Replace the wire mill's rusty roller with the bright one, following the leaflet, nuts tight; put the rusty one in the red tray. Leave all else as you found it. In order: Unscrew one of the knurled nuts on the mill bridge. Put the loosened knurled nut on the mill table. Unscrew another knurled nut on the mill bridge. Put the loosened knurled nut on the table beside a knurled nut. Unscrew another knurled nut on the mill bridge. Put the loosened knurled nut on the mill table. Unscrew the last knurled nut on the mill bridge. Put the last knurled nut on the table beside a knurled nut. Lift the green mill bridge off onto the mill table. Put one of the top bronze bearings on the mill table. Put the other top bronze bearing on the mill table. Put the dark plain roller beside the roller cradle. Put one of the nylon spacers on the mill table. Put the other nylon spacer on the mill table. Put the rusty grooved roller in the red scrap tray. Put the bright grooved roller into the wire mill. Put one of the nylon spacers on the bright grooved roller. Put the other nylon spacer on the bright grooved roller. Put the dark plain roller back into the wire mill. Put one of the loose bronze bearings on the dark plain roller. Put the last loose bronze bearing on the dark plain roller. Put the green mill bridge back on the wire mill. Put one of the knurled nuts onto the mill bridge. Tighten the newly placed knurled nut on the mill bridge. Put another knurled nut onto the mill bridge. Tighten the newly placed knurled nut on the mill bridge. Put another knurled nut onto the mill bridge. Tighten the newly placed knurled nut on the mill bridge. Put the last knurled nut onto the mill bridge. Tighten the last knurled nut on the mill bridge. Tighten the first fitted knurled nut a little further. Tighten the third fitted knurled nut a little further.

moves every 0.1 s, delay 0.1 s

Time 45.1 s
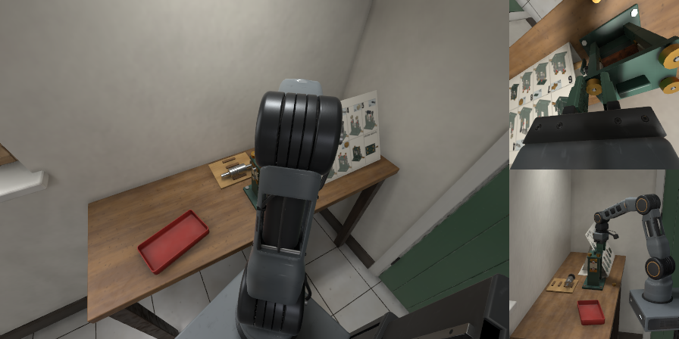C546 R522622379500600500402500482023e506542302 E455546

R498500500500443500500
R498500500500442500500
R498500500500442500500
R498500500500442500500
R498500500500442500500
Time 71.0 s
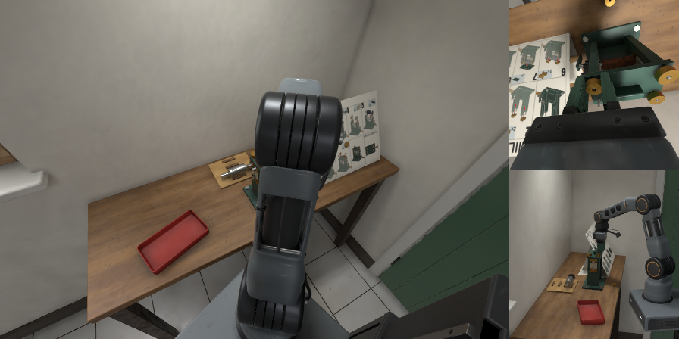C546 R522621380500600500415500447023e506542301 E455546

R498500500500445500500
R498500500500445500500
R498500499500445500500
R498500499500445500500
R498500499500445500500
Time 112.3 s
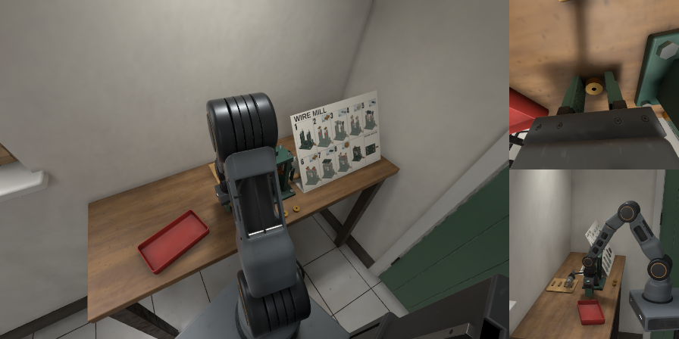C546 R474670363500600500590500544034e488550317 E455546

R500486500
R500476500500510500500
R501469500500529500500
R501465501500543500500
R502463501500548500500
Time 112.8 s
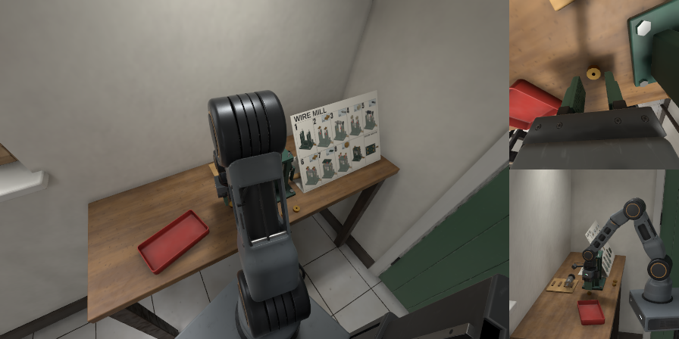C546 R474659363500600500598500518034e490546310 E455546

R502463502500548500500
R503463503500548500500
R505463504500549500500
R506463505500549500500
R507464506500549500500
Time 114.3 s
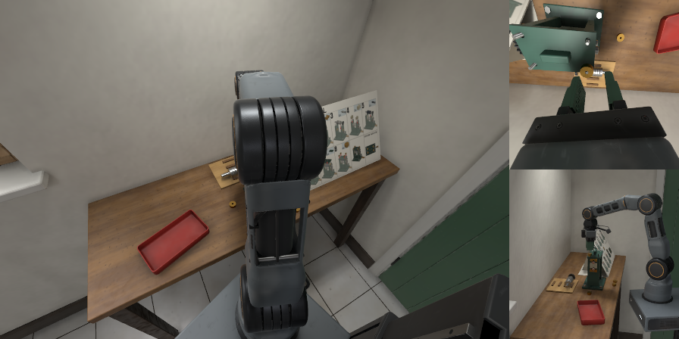C546 R492612378500600500420500440034e499540295 E455546

R504528504501517500500
R501522500501504500466
R500511499
hold
hold
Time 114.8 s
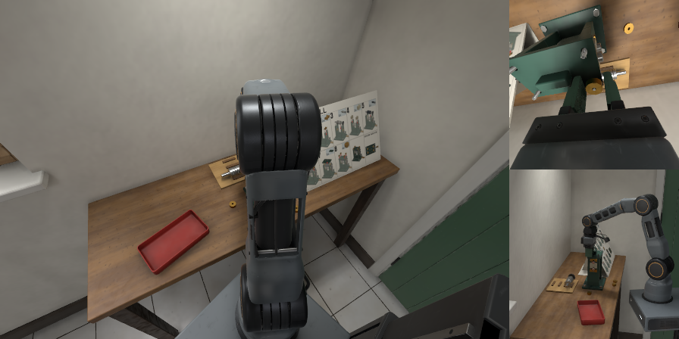C546 R494622380500600500409500459026e500541300 E455546

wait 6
R500499501
hold
hold
R500498501500477500500
R500498501500454500500
R500498501500444500500
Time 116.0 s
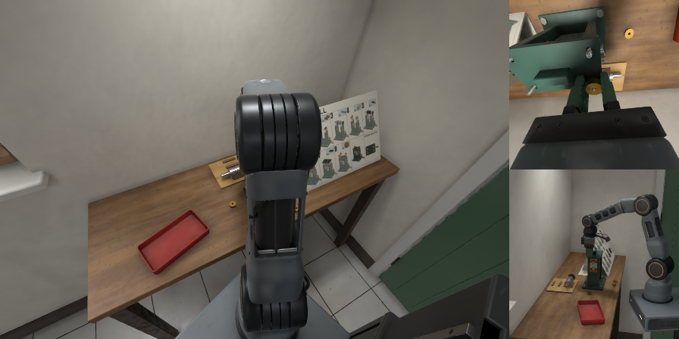C546 R494622380500600500420500440023e500541300 E455546

R500498501500443500500
R500498501500442500500
R500498501500442500500
R500498501500443499500
R500498501500443499500
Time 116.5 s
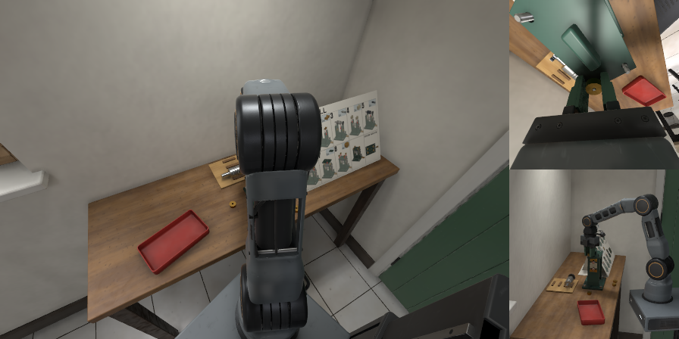C546 R494622380500600500511500401023e500541300 E455546

R500498501500442500500
R500498501500442500500
R500498501499442500500
R500498502499442500500
R500498502500443500500
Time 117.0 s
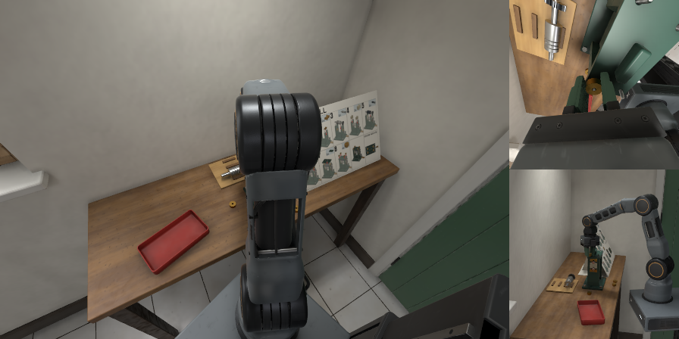C546 R494622379500600500592500460023e499541300 E455546

R499498502500443500500
R499498502500442500500
R499498502500442500500
R499498502500442500500
R499498502500442500500
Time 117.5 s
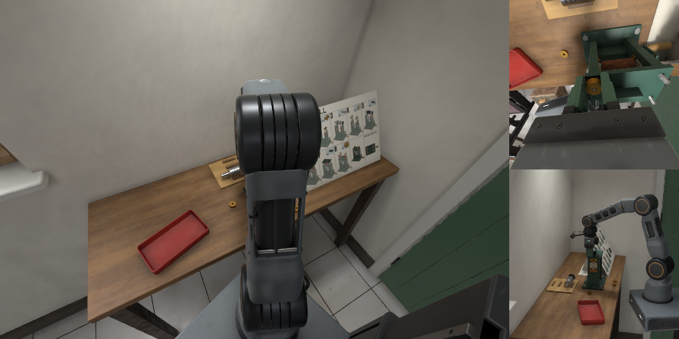C546 R494622380500600500580500559023e499541301 E455546

R499498502500442500500
R498498501500443500500
R498498501500443501500
R498499501500442501500
R498499501500442500500
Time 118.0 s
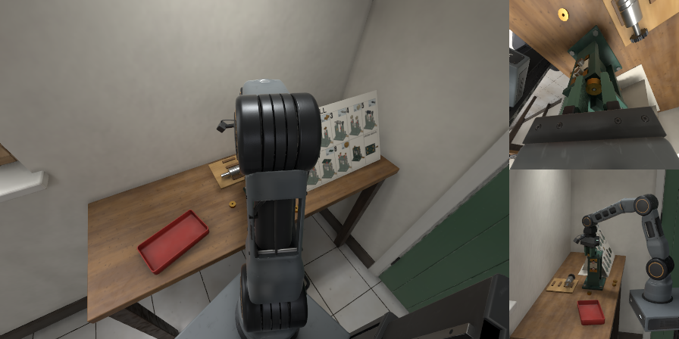C546 R494622380500600500489500599023e499541300 E455546

R498498501500445500510
R499499501499460500500
R499499501500477500500
R499499501500489500500
R499499500
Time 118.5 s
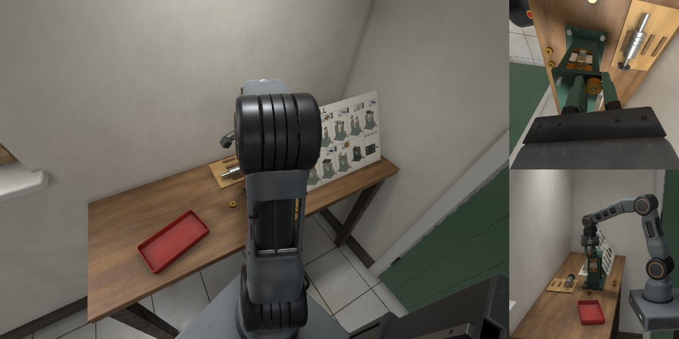C546 R494622380500600501427499568030e499541300 E455546

hold
hold
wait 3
R501500500500524500500
R501500500500547500500
R500500500500556500500
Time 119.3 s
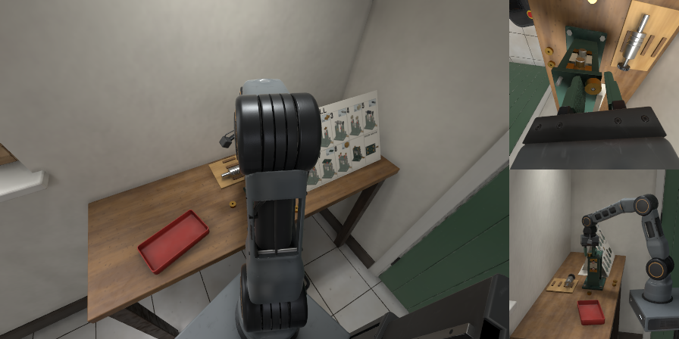C546 R494622380500600501435500576033e499541300 E455546

R499500500500556500500
R500500500500557500500
R500500500500557500500
R500500500501557500500
R500500500501557500500
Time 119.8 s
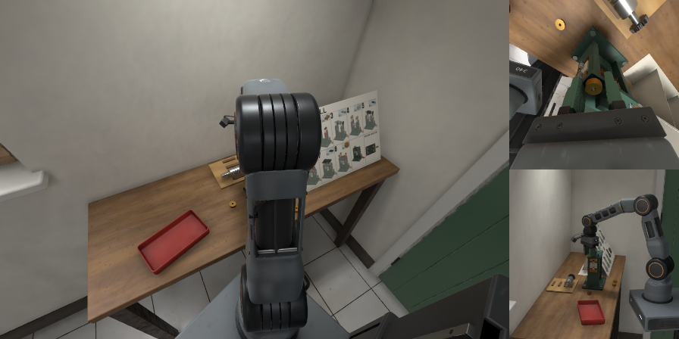C546 R494622380500600500532500595033e499541301 E455546

R500499500500557500500
R500500501500557500500
R500500501500557500500
R500500500500557500500
R500500500500557500500
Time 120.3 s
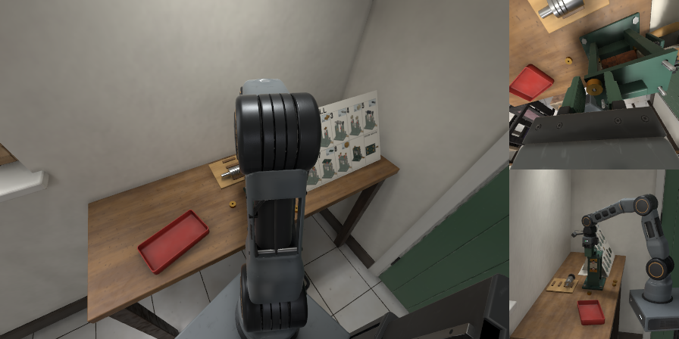C546 R494622380500600500598500519033e499541301 E455546

R500500500501557500500
R500500500501557500500
R500500499500556500500
R500500500500556500500
R500500500500557500500
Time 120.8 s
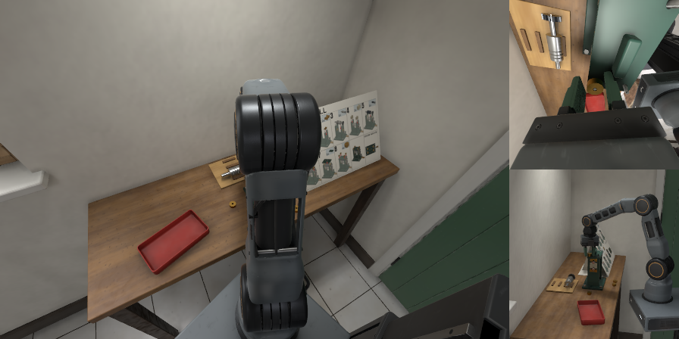C546 R494622380500600500566500425033e499541301 E455546

R500500500501557500500
R500500500501557500500
R500499500500557500500
R500500500500557500500
R500500500501557500500
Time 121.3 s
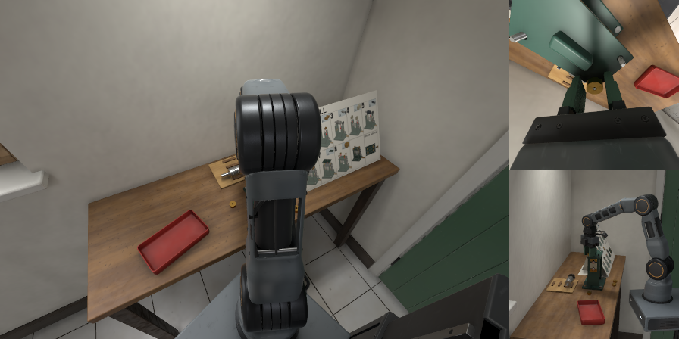C546 R494622380500600500468500405033e499541301 E455546

R500500500501554500467
R500500500500539500500
R500500500500522500500
R500500500500510500500
hold
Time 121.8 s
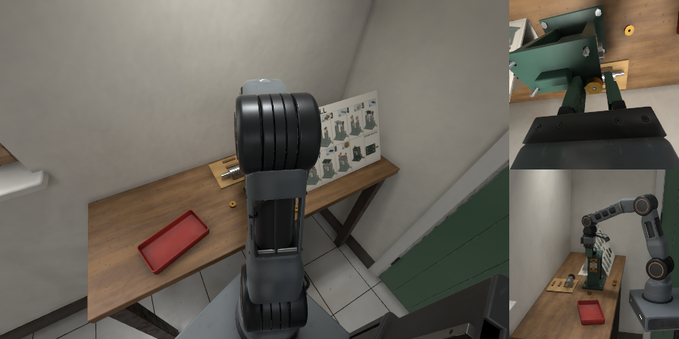C546 R494622380500600500410500457032e499541300 E455546

hold
hold
hold
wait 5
R500501500500477500500
R500501500500453500500
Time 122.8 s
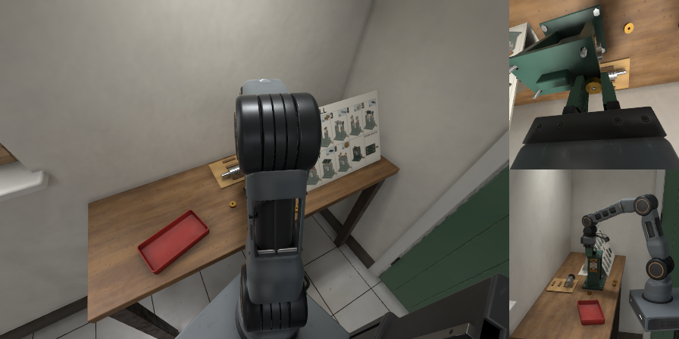C546 R494622380500600500410500456023e499541301 E455546

R500501500500443500500
R501501501499443500500
R501501501499443500500
R501501501500443500500
R501501501500443500500
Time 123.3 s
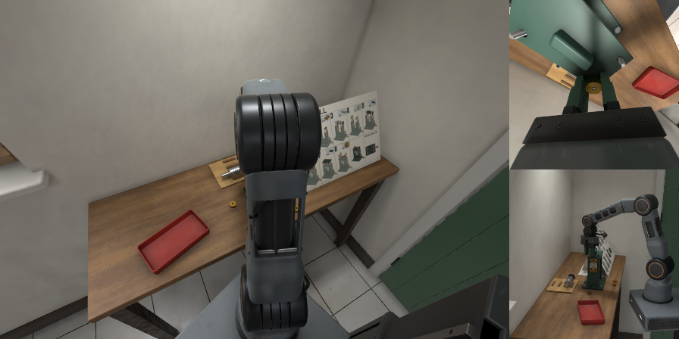C546 R494622380500600500491500400023e500541301 E455546

R501501501500443500500
R501501502500443500500
R501501502499443500500
R501501502499443500500
R501501502500443500500
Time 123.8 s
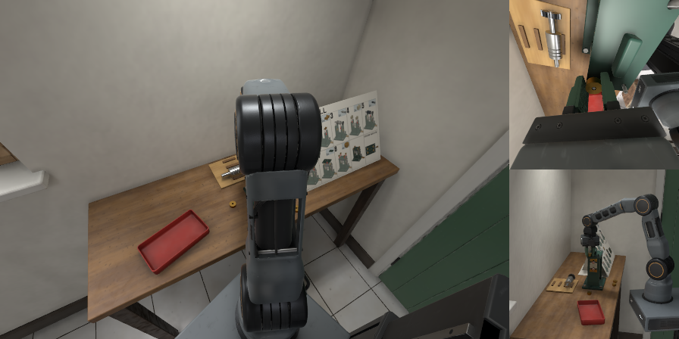C546 R494622380500600500582500442023e500541301 E455546

R501501502500443500500
R500501503500443500500
R500501503500443500500
R500501503501442500500
R500501503500442500500
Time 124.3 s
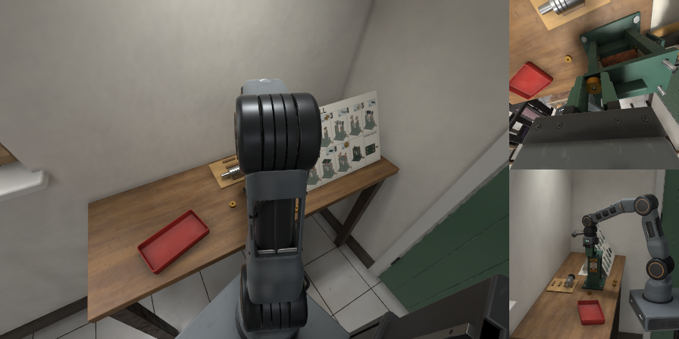C546 R494622380500600500591500541023e500541301 E455546

R499501502500443500500
R499501502500443500500
R499501502500443500500
R499501502500443501500
R498501502500443501500
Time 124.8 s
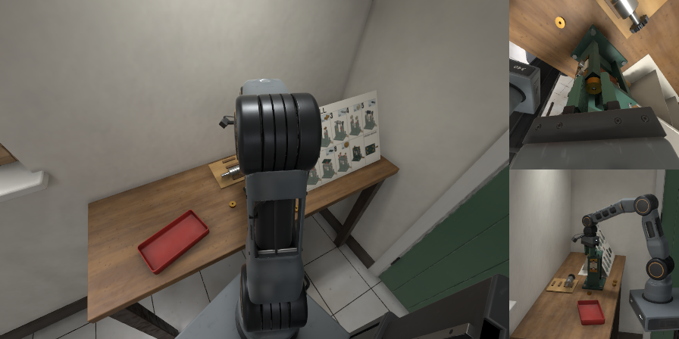C546 R494622380500600500509500600023e499541301 E455546

R498501501500442500500
R498501501500445500510
R499501501500460500500
R499501501500477500500
R499500500500490500500
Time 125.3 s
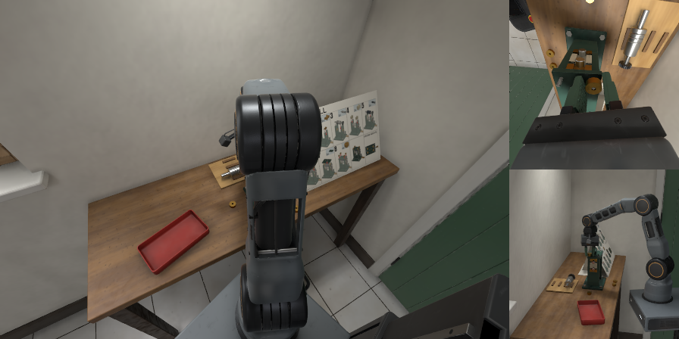C546 R494622380500600501429500571032e500541300 E455546

hold
R500500500
hold
hold
hold
R501500500500523500500
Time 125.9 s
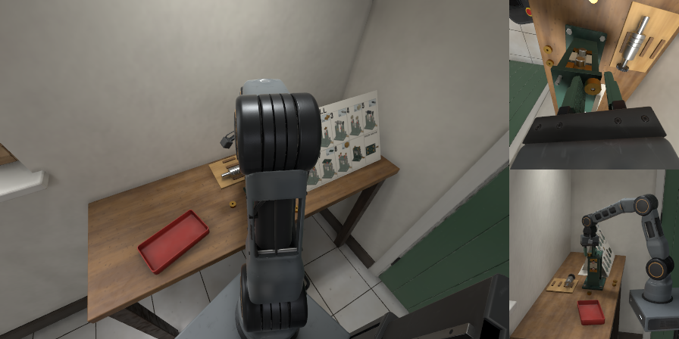C546 R494622380500600501426500567033e499541300 E455546

R501500500500547500500
R500500500500557500500
R499500500500557500500
R500500500500556500500
R500500500500556500500
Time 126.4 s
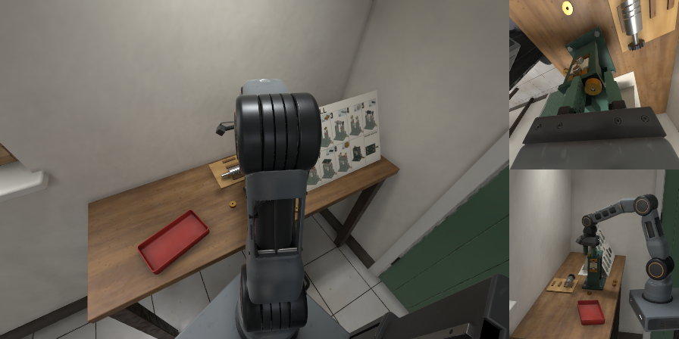C546 R494622380500600500491500600033e499541301 E455546

R500500500500557500500
R500500500500557500500
R500500500500557500500
R500500500501557500500
R500500500501557500500
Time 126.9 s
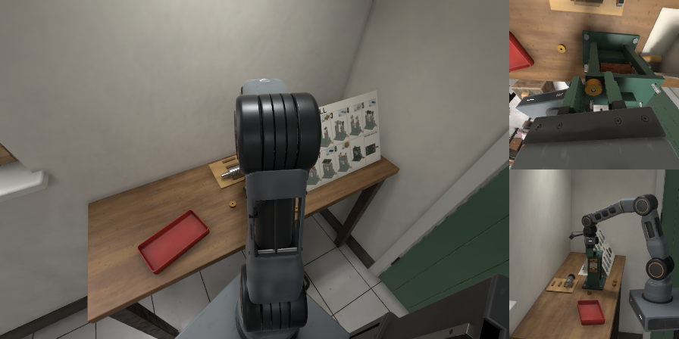C546 R494622380500600500582500558033e499541301 E455546

R500499500500557500500
R500500500500557500500
R500500500500557500500
R500500500500557500500
R500500500501556500500
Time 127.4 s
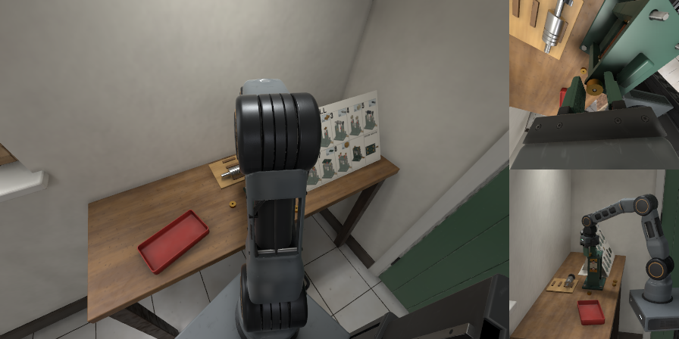C546 R494622380500600500591500458033e499541301 E455546

R500500500501556500500
R500500500500557500500
R500500500500557500500
R500500500500557500500
R500500500501557500500
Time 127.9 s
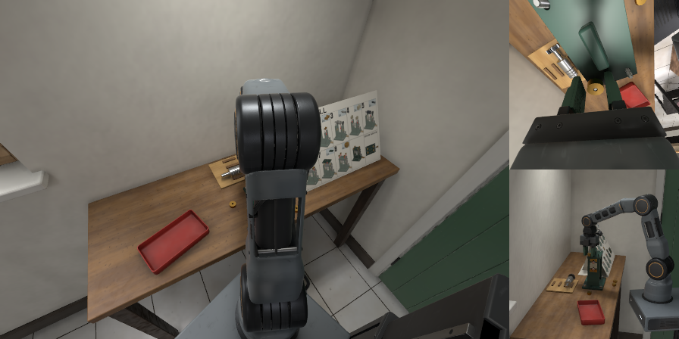C546 R494622380500600500509500400033e499541301 E455546

R500500500501557500500
R500500500500557500500
R500499500500554500467
R500500500500539500500
R500500500501523500500
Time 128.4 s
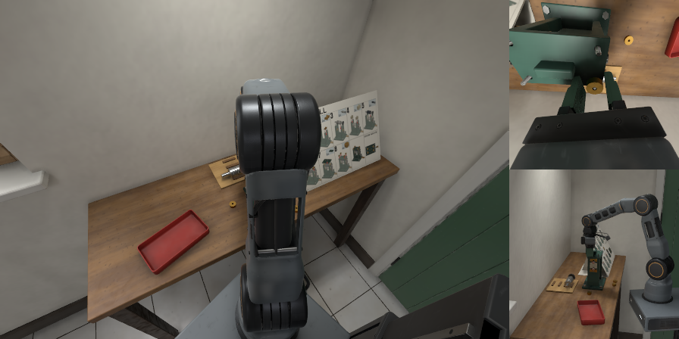C546 R494622380500600500419500441033e500541301 E455546

R500500500500510500500
hold
R500500500500500500500
hold
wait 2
R500500500500476500500
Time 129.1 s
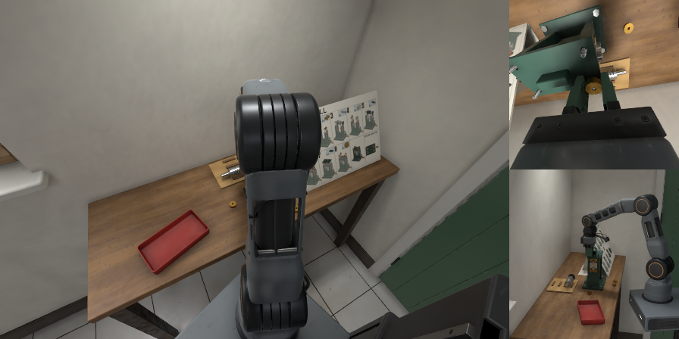C546 R494622380500600500409500460023e500541301 E455546

R500500500500453500500
R501500500500444500500
R501500501500444500500
R501500501500443500500
R501500501500443500500
